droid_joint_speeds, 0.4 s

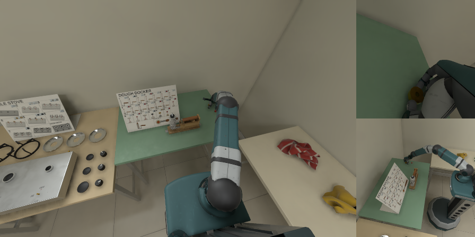R joints 23 70 58 14 13, 761 -271 -4, 8 12 -99, 83 -55 0, 13, tips 17 26 107, 17 65 107, 6 44 67. Torso joints 691. Base. Head -10 50. Camera 16 159 778, 63 -11 -77, -17 -98 0

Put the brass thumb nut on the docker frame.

[-0.03, -0.27, 0.31, -0.04, 0.00, 0.89, 0.000, -0.010, 0.003, 0.000, 0.010, 0.005, 0.000, 0.001, -0.005, 0.000, 0.000, 0.000, 0.000, 0.00, 0.00]
